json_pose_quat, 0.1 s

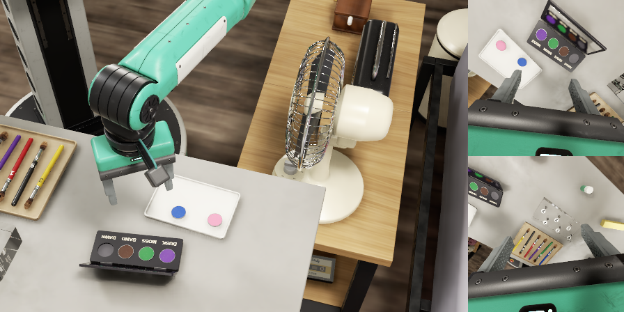R 610 -331 258, 0 0 -100, 0 -100 0, 110. L 674 -82 145, 1 0 -100, -20 -98 0, 77. Camera 1235 -258 991, -51 32 -80, 50 86 2
{"right": {"position": [0.610, -0.331, 0.258], "rotation": [0.001, -1.000, -0.001, 0.001], "gripper": 0.110}, "left": {"position": [0.674, -0.082, 0.145], "rotation": [0.000, 0.995, -0.102, 0.005], "gripper": 0.077}}

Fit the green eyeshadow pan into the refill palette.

{"right": {"rotation": [0.000, -1.000, 0.000, 0.001]}, "left": {"position": [0.665, -0.077, 0.151], "rotation": [0.001, 0.995, -0.102, 0.002]}}
